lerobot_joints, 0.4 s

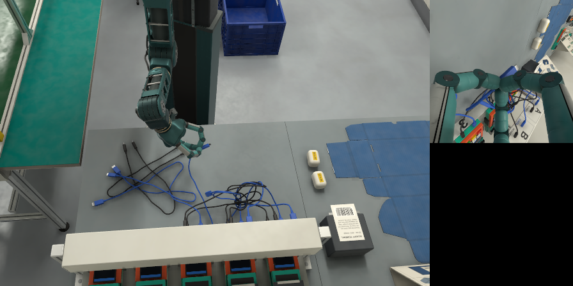R joints -19 -4 111 15 -113 -68, 298 222 111, -14 77 -62, 11 63 77, 1, tips 0 -10 137, 5 3 135, -9 5 137. Torso joints 752. Base. Camera 838 427 1086, -50 -15 -85, -35 94 4
{"j1.pos": -18.7, "j2.pos": -3.7, "j3.pos": 110.9, "j4.pos": 14.9, "j5.pos": -113.1, "j6.pos": -67.7, "grip.pos": 1, "thumb_x.pos": 0.0, "thumb_y.pos": -10.0, "thumb_z.pos": 137.1, "index_x.pos": 4.9, "index_y.pos": 2.9, "index_z.pos": 134.7, "middle_x.pos": -9.3, "middle_y.pos": 5.4, "middle_z.pos": 136.9, "t1.pos": 751.6, "forward.pos": 0.0, "left.pos": 0.0, "turn_left.pos": 0.0}

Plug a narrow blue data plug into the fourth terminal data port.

{"j1.pos": -11.1, "j2.pos": -6.2, "j3.pos": 115.3, "j4.pos": 19.3, "j5.pos": -113.0, "j6.pos": -56.3, "grip.pos": 0, "thumb_x.pos": 0.0, "thumb_y.pos": -3.0, "thumb_z.pos": 132.2, "index_x.pos": -0.6, "index_y.pos": -0.7, "index_z.pos": 130.1, "middle_x.pos": -1.4, "middle_y.pos": 0.4, "middle_z.pos": 130.8, "t1.pos": 751.6, "forward.pos": 0.0, "left.pos": 0.0, "turn_left.pos": 0.0}
